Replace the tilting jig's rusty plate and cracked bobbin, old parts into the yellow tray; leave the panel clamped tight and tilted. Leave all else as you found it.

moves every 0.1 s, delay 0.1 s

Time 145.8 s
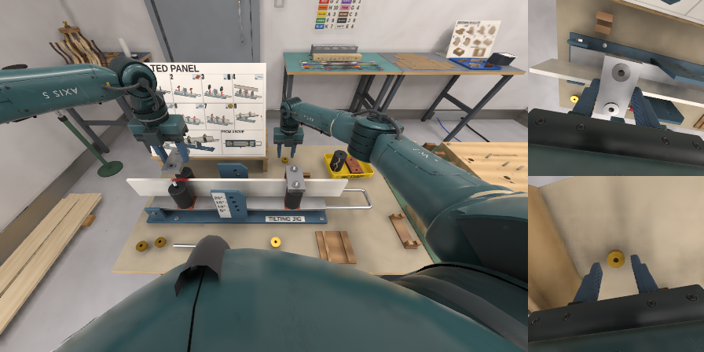C548 R523626394500600500600500496044e557553328 L438585343500600500600500499048e394520282 E485549

R499512500500515500500 L499509484
R499514500500511500500 L500509489500500500500
R499513500500506500500 L500509494
R500509500 L500508498
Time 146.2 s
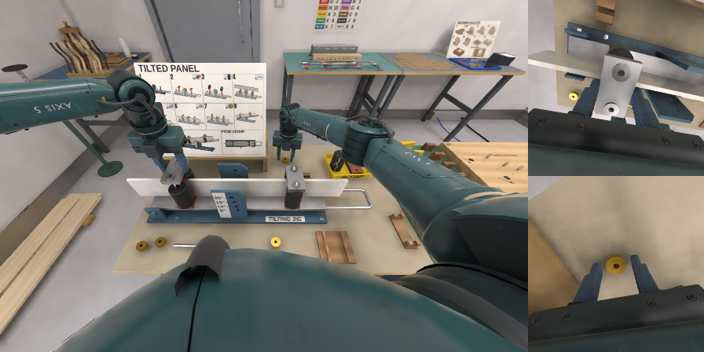C548 R523632394501600500598499479044e553556328 L438590338500600500600500499048e391521280 E485549

R500505500 L500505500
hold
hold
R500500500500500500481
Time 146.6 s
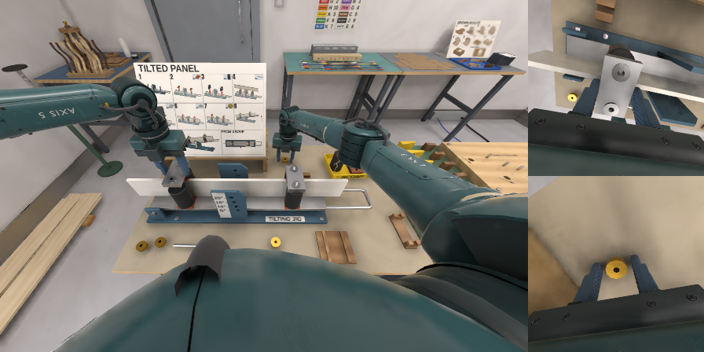C548 R523633394500600500598500479044e552557328 L438591338500600500600500499048e391522280 E485549

hold
hold
hold
hold
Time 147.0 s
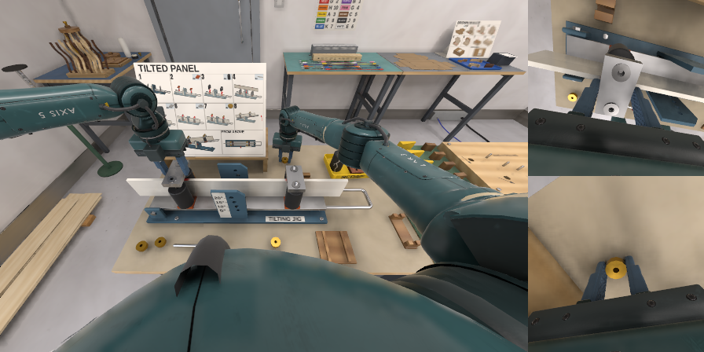C548 R523633394501600500598499479029e552557328 L438591338500600500600500499048e391522280 E485549

hold
R500500499500500501496 L500504500e501497500
L500508500e501500501
R501500500500500500500 L500508500
L500507500
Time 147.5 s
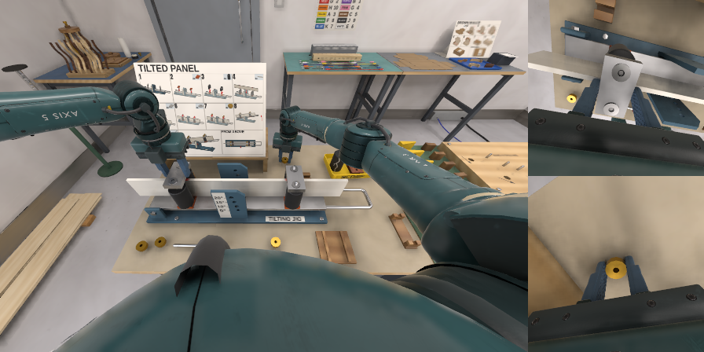C548 R523633393500600500598500479029e553557328 L438594338500600500600500499048e391523281 E485549

L500508500
L500509500
hold
hold
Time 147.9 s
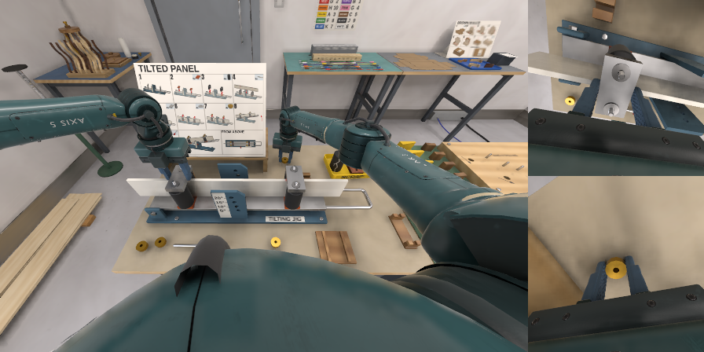C548 R523633394500600500598500479029e553557328 L438597338500600500600500499048e391524281 E485549

hold
L500500500
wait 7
L500500500500500500510
hold
hold
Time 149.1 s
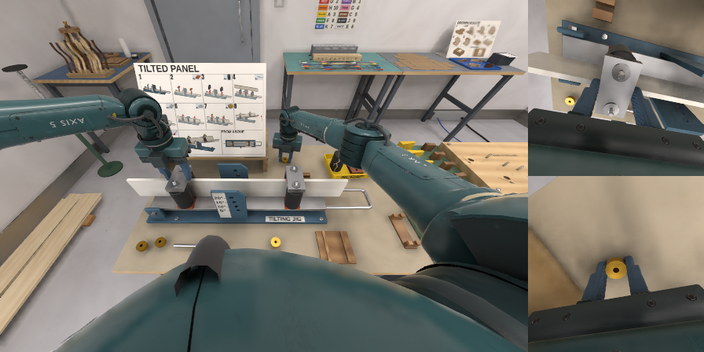C548 R523633393500600500598500479029e553557328 L438597338500600500600500499056e391524281 E485549

hold
L500497500
L500488500
L498479498500499500500
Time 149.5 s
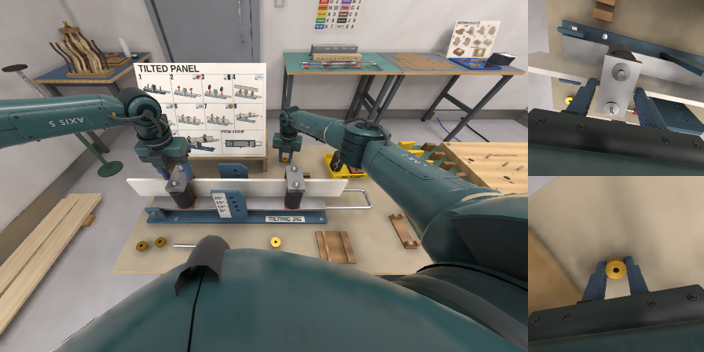C548 R523633393500600500598500479029e553557328 L438594338500600500600500499058e391523281 E485549

L493479491500494500500
L487485482500487500495
L478492472500480500500
L473498465500476500495
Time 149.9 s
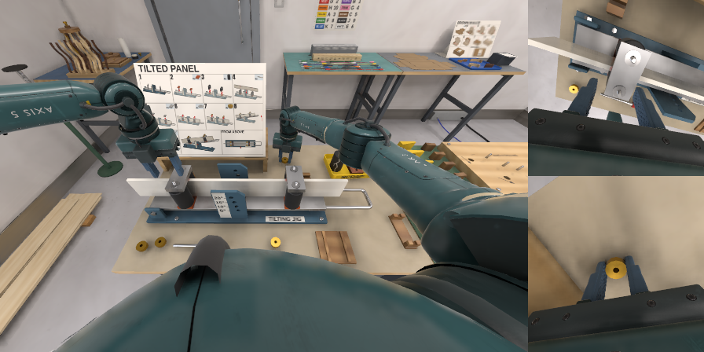C548 R523633393500600500598500479029e553557328 L432588331500600500598500517053e384520273 E485549

L473506465500474500500
L475517468500474500500
L478530472499473500500e483510474
L480541475499471499497e487513479
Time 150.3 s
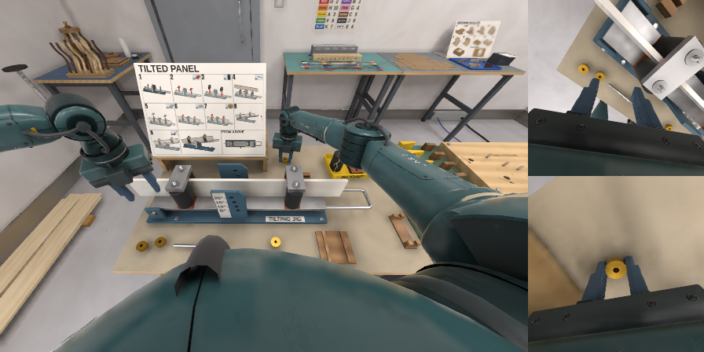C548 R523633394500600500598500479029e553557328 L421595317500600500584500554050e375522259 E485549

L482545476500470500500
L482546476500470500500
L482547477500469500500
L483545478500471500497
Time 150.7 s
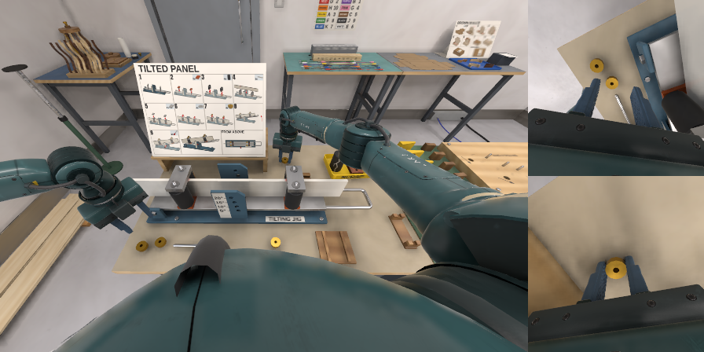C548 R523633393500600500598500479029e553557328 L413615306500600500551500586047e370530251 E485549

L486535483500477500500
L490523488500484500500
L495512493500492500500
hold
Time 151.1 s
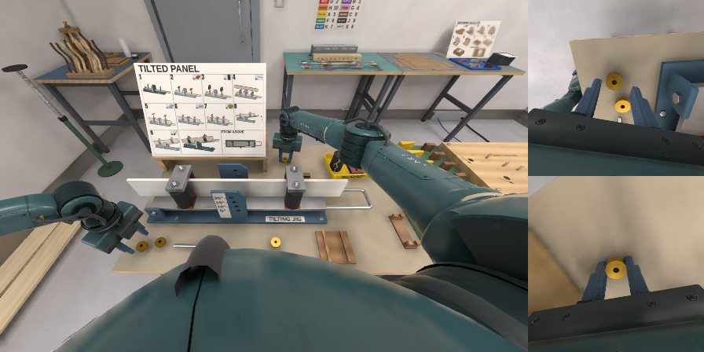C548 R523633393500600500598500479029e553557328 L409626300500600500528501596044e369535247 E485549

hold
L500501501500502500500
L500508500500510500500
L500514499500517500500
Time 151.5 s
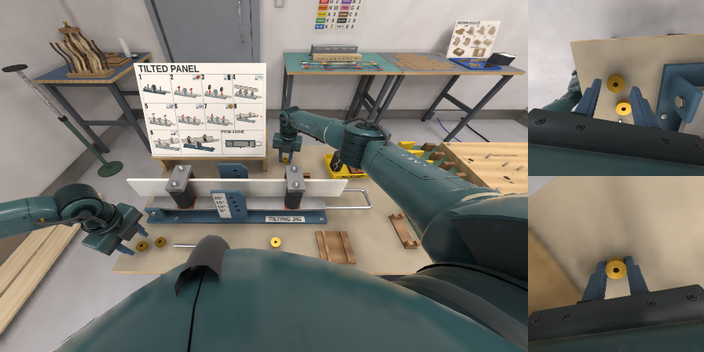C548 R523633393500600500598500479029e553557328 L409628300500600500534500594044e369536248 E485549

L500517500500514500500e502502507
L500516500500506500481
L500509500
hold
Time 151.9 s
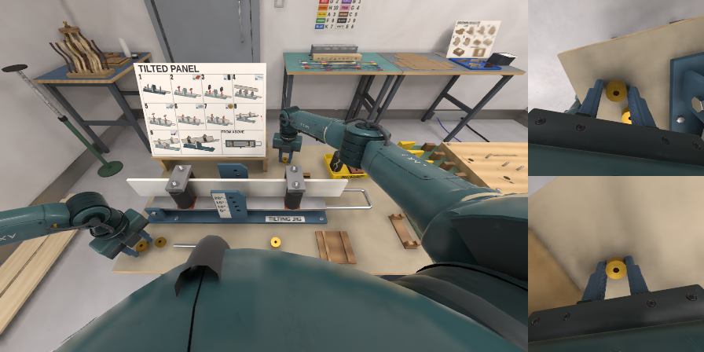C548 R523633393500600500598500479029e553557328 L409634300500600500545500589029e370537250 E485549

L500500500
hold
L500500500500500500496
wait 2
R500491500500499500500 L500486500500491500500
R500482500500497500500 L500470500501480500500
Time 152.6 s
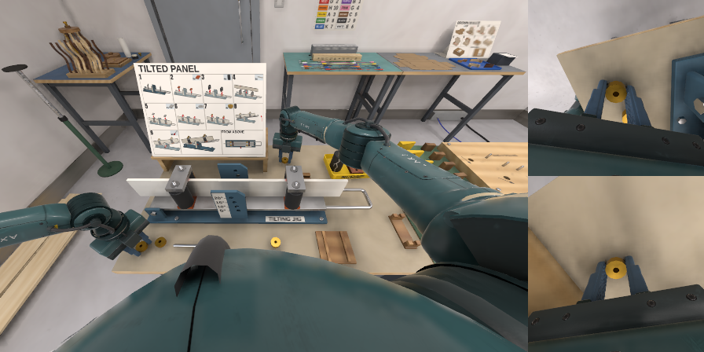C548 R523632393500600500598500480029e554556328 L409632300500600500540501591029e370537249 E485549

R500472500500494500500 L501456500501468500500
R500466500500492500500 L500449499500458499500
R499462500500490500500 L501446500500452499500e498483487
R500461500500490500500 L502448502499450499500e499483492
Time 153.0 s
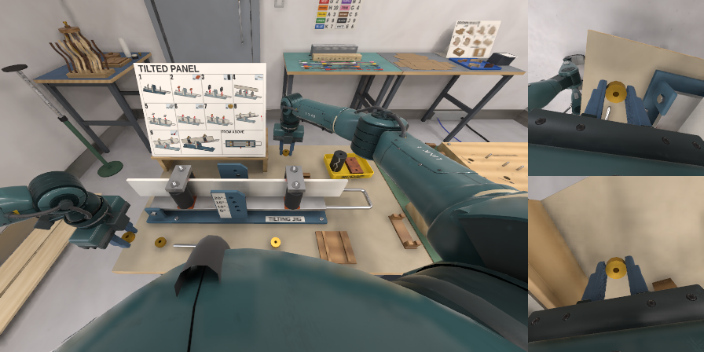C548 R523618394500600500600500491029e560550329 L409610300500600501482499598029e367530242 E485549

R500461499500490500500 L506456508499448500500e501485502
R500462498499489500500 L510465514500447500500e504487512
R500465492499487500500 L514475521500446500500e507488522
R499467485500485500500 L517482525500446499500e510490528
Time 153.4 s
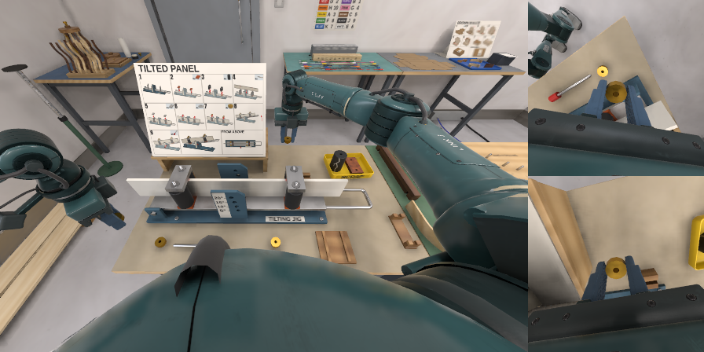C548 R523601392500600500600500508029e565542330 L413594306500600500417500556029e369524246 E485549

R499475476500484500500 L519486527500446499500e513490531
R498481468500483500500 L520488529501445500500e514489530
R498487464500483500500 L520490530501445500500e517490532
R498490463499483500500 L521491529500445499500e518491530
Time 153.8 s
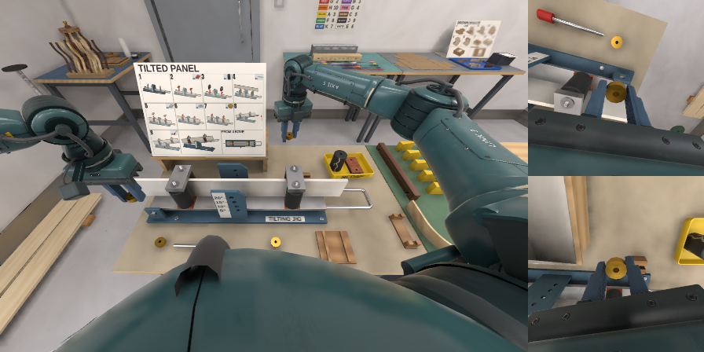C548 R522592379500600501594500533029e577538327 L421589318500600500403500477029e376520260 E485549

R497491462499483500500 L521493529500445499500e520492530
R497492462499483500500 L520494530501446500500e522492529
R497491462500483500500 L521495530501445500500
R497492462500483500500 L521496530500444500500
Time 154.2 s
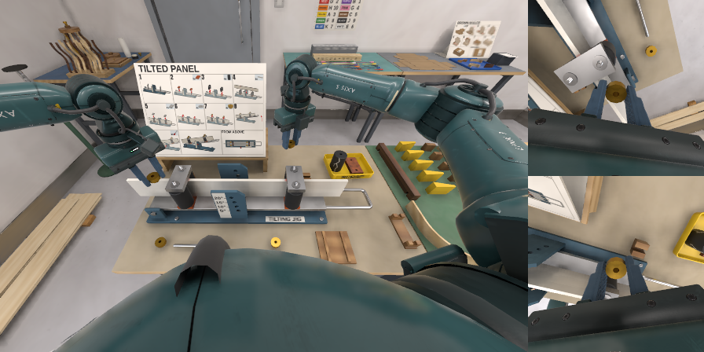C548 R521588363500600501583500556029e586537324 L431586331500600500451500413029e385517273 E485549

R497492465499484500500 L520497530500445499500
R498493468499486500500 L520498530501447499500
R498494475499489500500 L518499525501455500500
R499496483499492500500 L514499519500464500500
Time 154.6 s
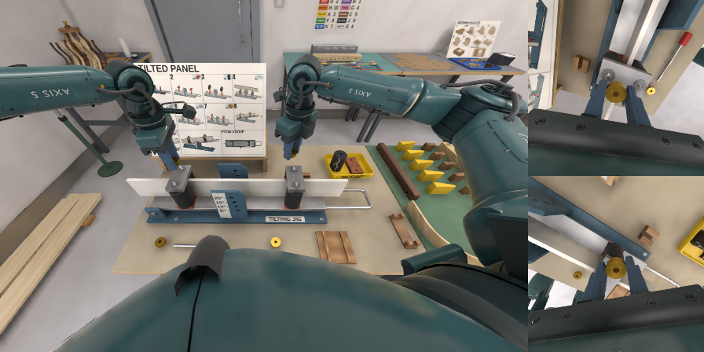C548 R520585349500600500569500573029e590536322 L439585344500600500525500403029e396516283 E485549

R499498491 L508500511500479500500
R499500497500499500500 L502500504
R500500500
hold
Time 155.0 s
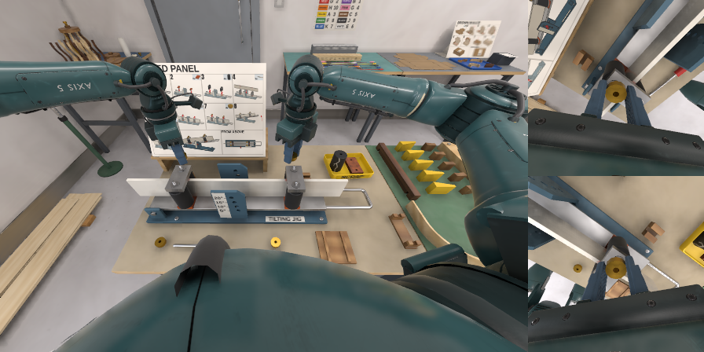C548 R520585347500600500566500575029e591536322 L441586347500600500543500410029e399516286 E485549

R501501500 L499500499
R504505496 L495504498
R507509493 L490509496
R506510494 L491511496
